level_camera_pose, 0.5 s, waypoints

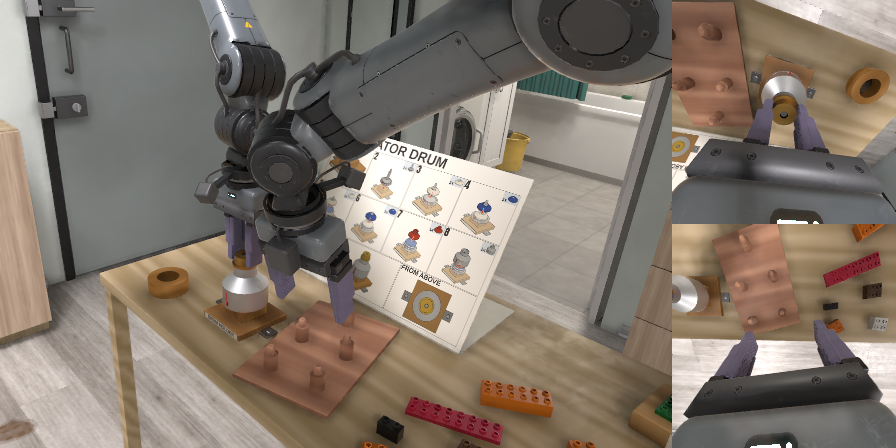R -6 363 598, 17 96 24, 83 0 -56, 80. L -122 414 805, 0 100 0, -77 0 64, 32. Base. Camera 537, 2 40 92, 100 -6 0
R498591400517596524583500444080 L469604451500600500423500564032 B500500500

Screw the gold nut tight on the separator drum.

L470604451500600500426500567023
